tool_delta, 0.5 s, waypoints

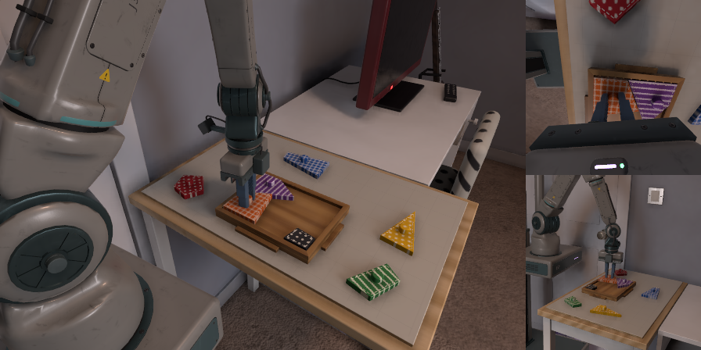R -34 453 559, 1 100 -1, 43 0 90, 18. Camera 501, 0 58 82, 100 0 0

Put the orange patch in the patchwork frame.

R500500504499500500513
